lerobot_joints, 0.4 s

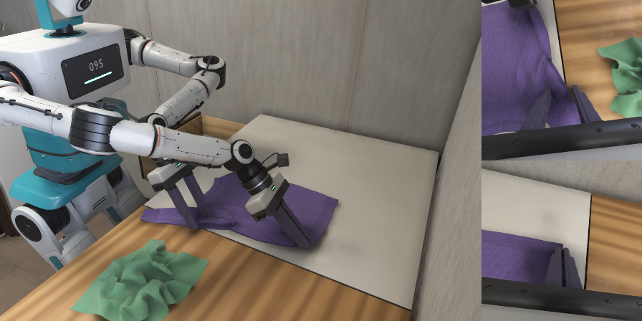R joints 88 4 -117 54 -119 46 75, 734 -61 821, 67 -3 -74, -4 -100 1, 4. L joints 82 2 -100 97 -128 82 94, 463 -78 820, 47 -6 -88, -12 -99 0, 47. Torso joints 322. Base. Camera 841 -700 1417, -33 79 -51, 92 38 -1
{"right_j1.pos": 87.9, "right_j2.pos": 3.9, "right_j3.pos": -117.3, "right_j4.pos": 53.8, "right_j5.pos": -119.2, "right_j6.pos": 46.5, "right_j7.pos": 75.0, "right_grip.pos": 3, "left_j1.pos": 81.9, "left_j2.pos": 2.1, "left_j3.pos": -100.2, "left_j4.pos": 97.2, "left_j5.pos": -127.9, "left_j6.pos": 81.6, "left_j7.pos": 93.9, "left_grip.pos": 36, "t1.pos": 321.9, "forward.pos": 0.0, "left.pos": 0.0, "turn_left.pos": 0.0}

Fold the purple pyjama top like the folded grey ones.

{"right_j1.pos": 87.6, "right_j2.pos": 3.7, "right_j3.pos": -117.2, "right_j4.pos": 53.3, "right_j5.pos": -118.9, "right_j6.pos": 46.4, "right_j7.pos": 74.6, "right_grip.pos": 0, "left_j1.pos": 81.6, "left_j2.pos": 2.8, "left_j3.pos": -100.4, "left_j4.pos": 97.6, "left_j5.pos": -127.9, "left_j6.pos": 81.1, "left_j7.pos": 93.9, "left_grip.pos": 27, "t1.pos": 321.4, "forward.pos": -0.2, "left.pos": 0.0, "turn_left.pos": 0.0}
